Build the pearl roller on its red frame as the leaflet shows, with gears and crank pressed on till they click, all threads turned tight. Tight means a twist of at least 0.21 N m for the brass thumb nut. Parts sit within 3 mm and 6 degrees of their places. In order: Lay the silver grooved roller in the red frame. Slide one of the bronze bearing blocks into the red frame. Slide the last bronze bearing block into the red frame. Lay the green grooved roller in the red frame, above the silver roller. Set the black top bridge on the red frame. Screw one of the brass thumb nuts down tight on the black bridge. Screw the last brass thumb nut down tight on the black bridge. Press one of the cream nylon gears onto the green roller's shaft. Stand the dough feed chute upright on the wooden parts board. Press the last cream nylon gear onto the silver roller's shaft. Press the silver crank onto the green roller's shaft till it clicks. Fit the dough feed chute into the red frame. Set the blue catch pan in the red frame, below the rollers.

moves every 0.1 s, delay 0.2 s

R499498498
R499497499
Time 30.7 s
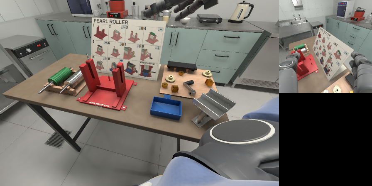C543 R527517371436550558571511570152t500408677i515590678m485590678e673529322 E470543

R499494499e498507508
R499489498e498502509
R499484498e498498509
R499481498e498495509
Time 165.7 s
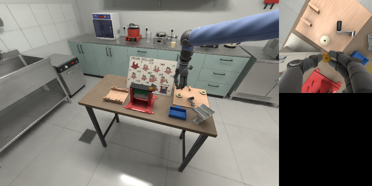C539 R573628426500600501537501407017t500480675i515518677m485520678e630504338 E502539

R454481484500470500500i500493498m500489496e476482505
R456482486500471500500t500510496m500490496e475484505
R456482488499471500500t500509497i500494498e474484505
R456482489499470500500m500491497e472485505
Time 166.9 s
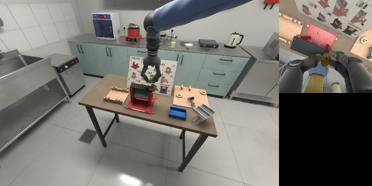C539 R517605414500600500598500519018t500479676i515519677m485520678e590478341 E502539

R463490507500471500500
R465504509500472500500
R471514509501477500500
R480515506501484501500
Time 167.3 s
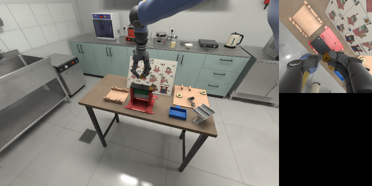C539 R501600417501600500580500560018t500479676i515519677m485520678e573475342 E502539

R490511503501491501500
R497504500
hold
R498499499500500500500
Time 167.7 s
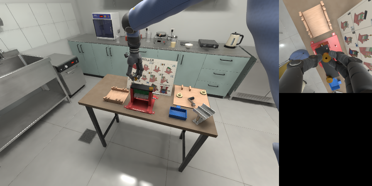C539 R494606420500600500565500576018t500479676i515519677m485520678e568477344 E502539

R498499499
hold
hold
hold
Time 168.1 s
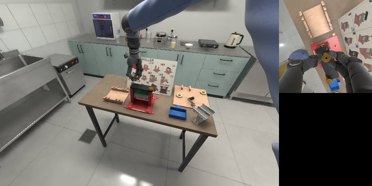C539 R494606420500600500565500576018t500479676i515519677m485520678e568477344 E502539

hold
R499499499
hold
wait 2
R495502503
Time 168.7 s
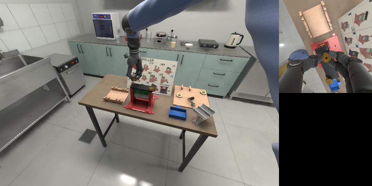C539 R494606420500600500565500576018t500479676i515519677m485520678e568477344 E502539

R492505507
R492507507
R493507505
R496508501
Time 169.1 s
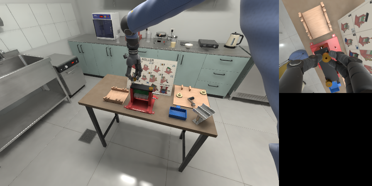C539 R492609423500600500565500576018t500479676i515519677m485520678e565480346 E502539

R499509499
R500509498
R500508499
R500506499
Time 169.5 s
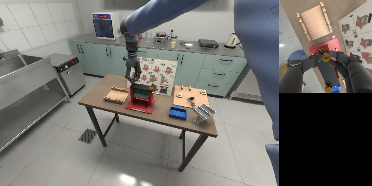C539 R491613423500600500565500576018t500479676i515519677m485520678e564482348 E502539

R500504498t500510497m500490497
R500502498m500491497
hold
hold
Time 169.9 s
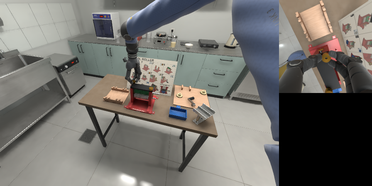C539 R491615423500600500565500576017t500479676i515519677m485519677e564483348 E502539

R500502498500510500500t500517493i500489496m500485494
R500502498500521500500t500526488i500482493m500479491
R500502499500535500500m500478491e510522512
R500502499500547500500t500526488m500478491
R500501499499551500500
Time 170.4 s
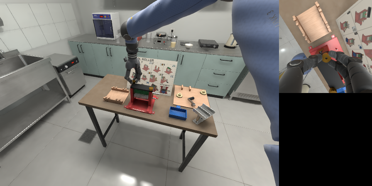C539 R491615424500600501580500560016t500480676i515518677m485518677e567488351 E502539

R500501498499552500500
R500502498500552500500
R500501498500553500500
R500501498499552500500
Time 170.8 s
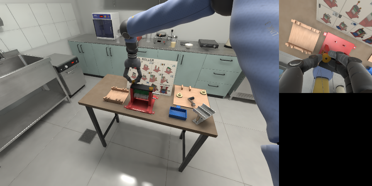C539 R490615424500600500599500487015t500480676i515517677m485518677e572496355 E502539

R500501498499550500500e503520508
R500501498500550500500
R499501498500550500500
R500501498500549500500
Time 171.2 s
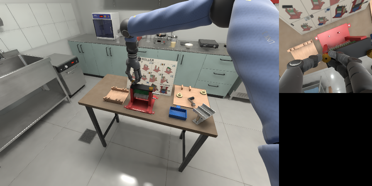C539 R491615424500600500562500421015t500480676i515517677m485518677e576504357 E502539

R500501498500550500500e502516506
R499501498499550500500
R499501498499550500500
R499501498500550500500
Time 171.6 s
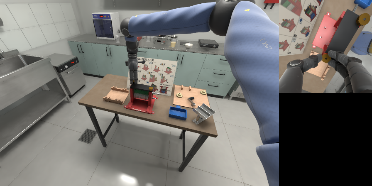C539 R491615424500600501491500400015t500480676i515517677m485518677e578511360 E502539

R499501498500549500500
R499501498500548500500e501514504
R499500498500548500500e499509503
R499500498500548500500e498506502
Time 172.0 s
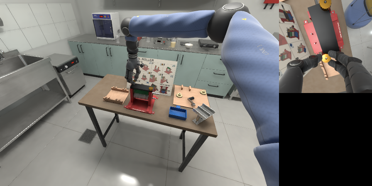C539 R491615424500600500426500432015t500480676i515517677m485518677e579517362 E502539

R499501499500548500500e499504501
R499500499500548500500e498503501
R499500499500547500500e498503501
R499500499500548500500e499503501
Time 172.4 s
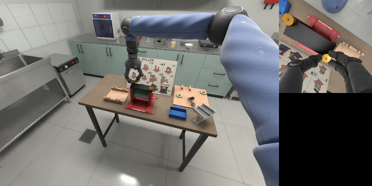C539 R491615424500600501400500498015t500480676i515517677m485518677e580517362 E502539

R499500499500548501500e499504502
R499500499500548501500e500503501
R500500499500547500500e498502501
R500500499500547500500e498502501
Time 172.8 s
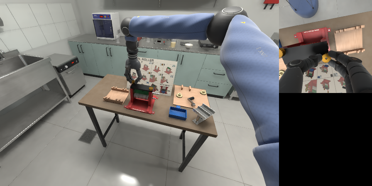C539 R491615423500600500424500565015t500480676i515517677m485518677e580518362 E502539

R499500499500548500500e498503501
R500500499500543500500e498503501
R500500499500526500500
R501500499500509500500
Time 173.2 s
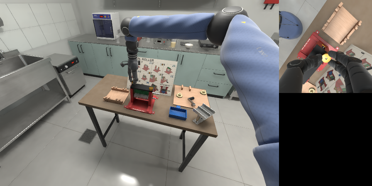C539 R491615423500600500485500599015t500480676i515517677m485518677e580517362 E502539

R501500499
Ri500484495
Rt500519492i500489496m500484494
Rt500505498i500497499m500495498e498496499
R501500499500499500500t500499500i500501500m500501500
